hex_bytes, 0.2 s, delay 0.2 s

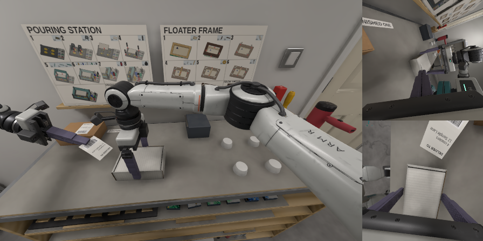R -151 386 291, 0 100 0, -4 0 100, 128. L -344 313 307, 91 42 -3, 41 -90 -13, 0. Base. Head -12 35. Camera 1288, 0 58 81, 100 0 0

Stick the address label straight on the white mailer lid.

8008008007FE7FF7AB1E2800800800800800800FFF800800800800800
